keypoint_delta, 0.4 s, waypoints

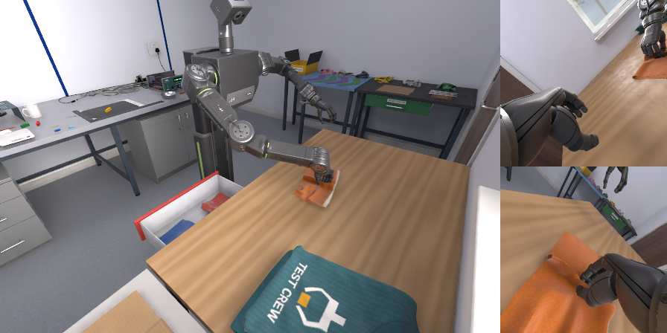R 279 619 817, 0 100 0, 56 0 83, 0, tips 14 38 101, 17 51 105, 3 51 104, -11 48 103, -24 49 92. L 395 490 1186, 24 93 -29, -60 38 71, 40, tips 12 -13 104, 18 -66 105, 3 -65 105, -11 -66 102, -23 -67 92. Base. Camera 1412, -1 54 84, 100 3 0

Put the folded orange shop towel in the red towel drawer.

R500494500502500503497501496t501511496i500490496m500497499r500499500l500499500 L500500500503499496498502503t500500500i500500500m500500500r500500500l500500500
